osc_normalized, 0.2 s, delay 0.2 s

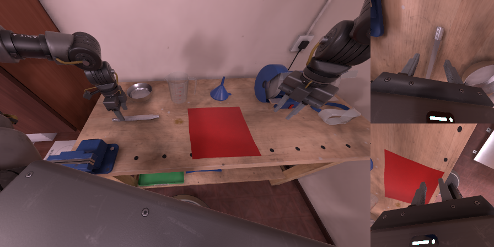R 485 -238 1081, 0 0 -100, -62 -78 0, 32. L 444 412 943, 0 0 -100, 94 34 0, 62. Base. Camera 123 20 1393, 59 15 -80, 24 -97 0

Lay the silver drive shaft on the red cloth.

[0.011, -0.035, -0.218, -0.005, 0.001, -0.247, 0.46, 0.000, 0.000, 0.000, 0.000, 0.000, 0.000, -0.13, 0.000, 0.000, 0.000]
